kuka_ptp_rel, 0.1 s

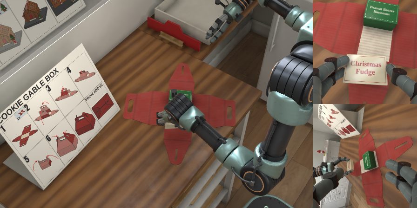R joints 23 11 74 70 -88 79, 570 -124 1066, 14 85 -50, 27 -52 -81, 69, tips 0 -44 146, 12 42 146, -12 42 146. L joints -8 12 107 31 -76 48, 459 208 955, 36 -34 -87, -70 -72 0, 62, tips 0 43 145, 12 -33 146, -12 -39 147. Torso joints 906. Base. Camera -205 1026 2280, 44 -48 -76, -74 -67 0

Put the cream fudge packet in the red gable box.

R: PTP_REL {A1 -0.03, A2 -0.02, A3 0.07, A4 -0.03, A5 0.00, A6 0.03}
R: GRIP(69.5)
L: PTP_REL {A1 2.45, A2 -3.38, A3 -2.79, A4 -2.10, A5 -1.17, A6 -3.73}
L: GRIP(46.8)
